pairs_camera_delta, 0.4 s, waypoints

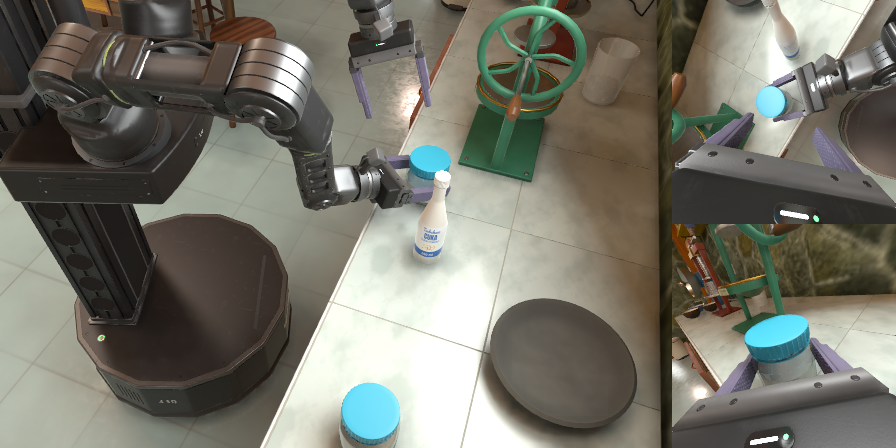R 194 -99 1117, 87 -12 48, 42 68 -60, 85. L 115 -225 1025, 28 75 59, -95 14 27, 101. Camera 815, 1 -66 -75

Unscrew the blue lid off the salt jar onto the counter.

R: position x=-37 y=+19 z=-7 rotation rx=+0.0 ry=+0.3 rz=-0.3 grip=-19 | L: position x=+23 y=+53 z=-2 rotation rx=+15.5 ry=+27.3 rz=+39.2
